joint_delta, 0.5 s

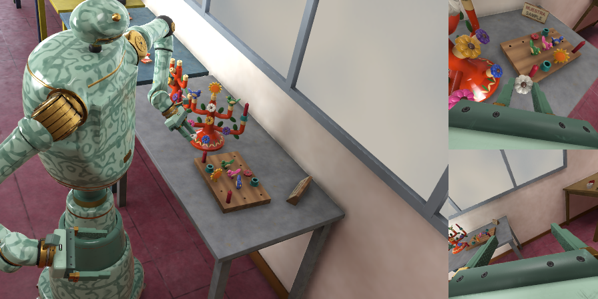R joints -43 32 59 115 -76 73 -82, 289 -475 1143, 84 50 -21, 48 -87 -12, 110. L joints 37 88 -111 127 -34 -58 -40, 264 391 918, 75 -2 -66, -4 -100 -1, 36. Torso joints 449. Base. Camera 643 -1185 2112, -11 79 -61, 96 25 15

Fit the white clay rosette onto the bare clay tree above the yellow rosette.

L328488398393289182810496 B500500500
